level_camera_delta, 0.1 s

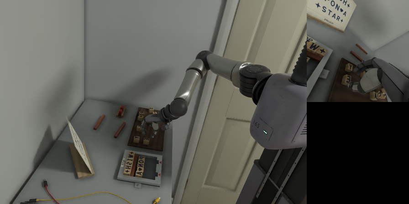R 67 630 861, -5 100 3, -85 -5 52, 29, tips 13 19 105, 20 60 105, 5 61 105, -8 34 55. Base. Camera 1495, 7 48 88, 99 -14 0

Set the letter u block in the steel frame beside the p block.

R510499560500521500499t500500500i500500500m500499500r500500500 B500500500
